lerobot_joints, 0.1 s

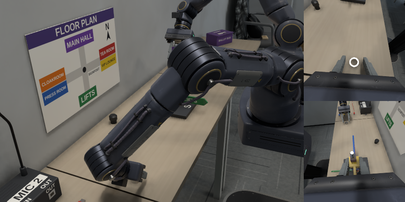R joints -7 33 -6 100 36 52 67, 473 -51 982, 0 70 -71, 100 1 0, 26. L joints 60 55 15 71 7 72 42, 402 438 780, 6 -71 -70, -100 -8 1, 52. Torso joints 517. Base. Camera 17 1063 1381, 41 -80 -44, -90 -43 -4
{"right_j1.pos": -7.3, "right_j2.pos": 33.0, "right_j3.pos": -6.3, "right_j4.pos": 100.0, "right_j5.pos": 36.3, "right_j6.pos": 52.5, "right_j7.pos": 67.5, "right_grip.pos": 24, "left_j1.pos": 60.0, "left_j2.pos": 55.5, "left_j3.pos": 15.1, "left_j4.pos": 71.2, "left_j5.pos": 6.6, "left_j6.pos": 71.6, "left_j7.pos": 41.8, "left_grip.pos": 47, "t1.pos": 517.3, "forward.pos": 0.0, "left.pos": 0.0, "turn_left.pos": 0.0}

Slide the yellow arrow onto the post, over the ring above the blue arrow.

{"right_j1.pos": -6.7, "right_j2.pos": 33.6, "right_j3.pos": -6.2, "right_j4.pos": 100.1, "right_j5.pos": 36.5, "right_j6.pos": 52.4, "right_j7.pos": 66.9, "right_grip.pos": 47, "left_j1.pos": 60.0, "left_j2.pos": 56.9, "left_j3.pos": 14.8, "left_j4.pos": 70.9, "left_j5.pos": 6.4, "left_j6.pos": 70.1, "left_j7.pos": 41.1, "left_grip.pos": 11, "t1.pos": 517.3, "forward.pos": 0.0, "left.pos": -0.1, "turn_left.pos": 0.0}
